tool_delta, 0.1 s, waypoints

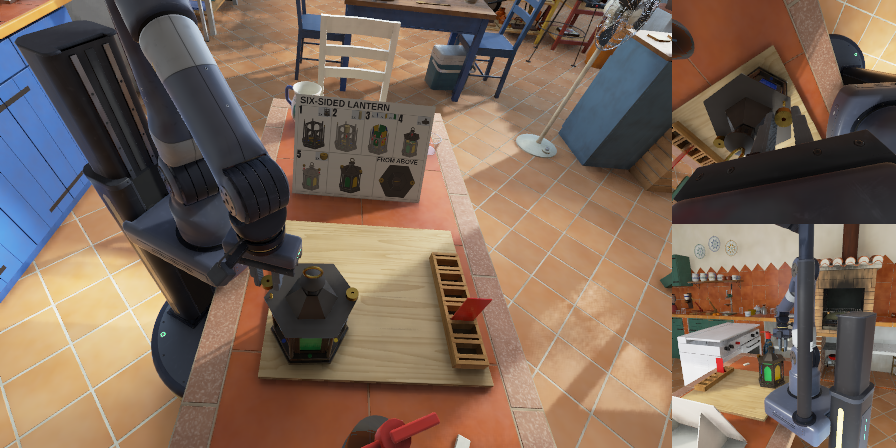R -78 510 302, 0 100 1, -97 0 22, 23. Base. Camera 748, 6 75 66, 100 -8 0

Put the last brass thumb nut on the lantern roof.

R498500535500500500477 B500500500
